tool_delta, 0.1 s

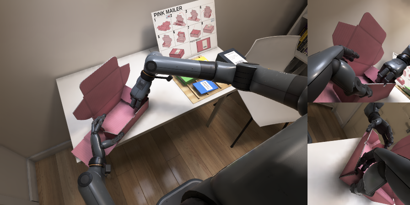R -65 677 495, -10 99 14, -59 6 -80, 48, tips 17 19 124, 27 84 125, 6 82 124, -13 40 67. L -174 643 335, 54 24 81, 71 38 -59, 92, tips 21 -1 124, 29 -108 123, 6 -112 122, -19 -113 117. Base. Camera 1501, 0 81 59, 100 0 0

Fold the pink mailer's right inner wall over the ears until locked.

R499496502500500500496t500502500i500499500m500498500r500499501 L495501501499501497499t500499500i500500500m500500500r500502501 B500500500
